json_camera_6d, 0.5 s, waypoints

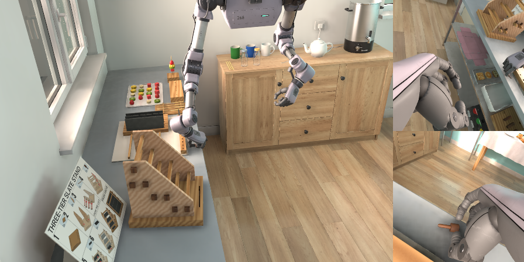R 4 83 2008, -4 71 70, 98 -11 17, 11, tips 16 29 108, 22 64 110, 5 44 74, -11 40 66, -27 38 59. L 416 -157 2003, -75 38 55, 3 -81 59, 11, tips 15 -28 108, 22 -65 109, 5 -44 74, -11 -40 66, -27 -38 59. Base. Camera 1083, -6 -86 -50
{"right": {"position": [0.004, 0.083, 2.008], "rotation": [-0.197, -0.693, 0.694, 0.979, -0.109, 0.170], "gripper": 0.011, "thumb": [0.016, 0.029, 0.108], "index": [0.022, 0.064, 0.110], "middle": [0.005, 0.044, 0.074], "ring": [-0.011, 0.040, 0.066], "little": [-0.027, 0.038, 0.059]}, "left": {"position": [0.416, -0.157, 2.003], "rotation": [-0.666, -0.454, -0.592, 0.026, -0.807, 0.590], "gripper": 0.011, "thumb": [0.015, -0.028, 0.108], "index": [0.022, -0.065, 0.109], "middle": [0.005, -0.044, 0.074], "ring": [-0.011, -0.040, 0.066], "little": [-0.027, -0.038, 0.059]}, "base": [0.000, 0.000, 0.000]}

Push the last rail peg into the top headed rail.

{"right": {"position": [0.004, 0.088, 2.016], "rotation": [-0.195, -0.691, 0.696, 0.980, -0.104, 0.171], "gripper": 0.010, "thumb": [0.016, 0.029, 0.108], "index": [0.022, 0.065, 0.109], "middle": [0.005, 0.043, 0.074], "ring": [-0.011, 0.040, 0.066], "little": [-0.027, 0.038, 0.059]}, "left": {"position": [0.416, -0.158, 2.003], "rotation": [-0.677, -0.450, -0.582, 0.023, -0.803, 0.595], "gripper": 0.010, "thumb": [0.015, -0.028, 0.108], "index": [0.022, -0.064, 0.109], "middle": [0.005, -0.044, 0.074], "ring": [-0.011, -0.040, 0.065], "little": [-0.027, -0.037, 0.058]}, "base": [0.000, 0.000, 0.000]}
